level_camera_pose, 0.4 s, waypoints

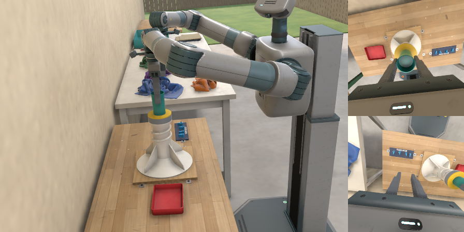R -95 507 1680, 0 100 0, 2 0 -100, 36. L -110 532 1399, 0 100 0, -2 0 100, 58. Base. Camera 869, -3 41 91, 100 8 0
R476627670500600500502500400036 L472633600500600500498500600058 B500500500

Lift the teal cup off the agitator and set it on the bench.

L472631600500600500497500600054
